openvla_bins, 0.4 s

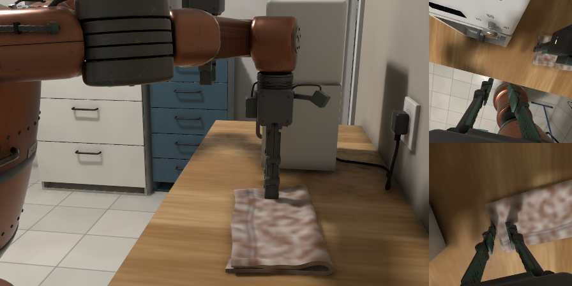R 106 76 874, 0 96 27, -8 27 -96, 29. L -14 -149 988, 0 96 28, -15 28 -95, 40. Camera 1064, 0 -96 -28

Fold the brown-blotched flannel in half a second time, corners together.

128 131 120 128 128 128 1 128 128 128 128 128 128 74
